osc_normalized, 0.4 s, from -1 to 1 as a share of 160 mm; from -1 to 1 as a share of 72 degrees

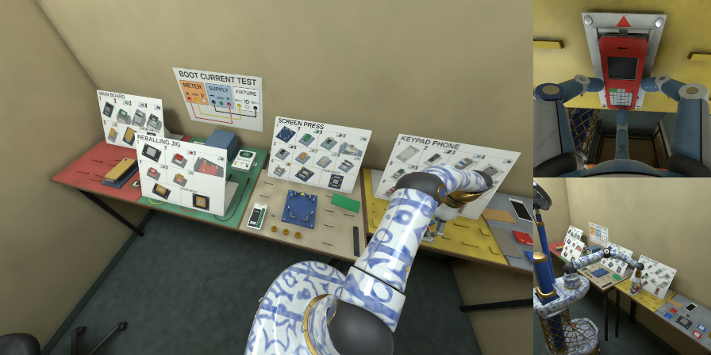R 502 -364 26, -15 4 -99, -47 -88 4, 57, tips 0 -36 138, 32 19 139, -31 18 138. Base. Camera 14 171 727, 62 17 -77, 27 -96 0

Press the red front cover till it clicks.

[-0.004, 0.000, 0.036, -0.020, -0.071, 0.000, 0.19, 0.000, 0.000, 0.000, 0.000, 0.000, 0.000, 0.000, 0.000, 0.000, 0.000, 0.000, 0.000]
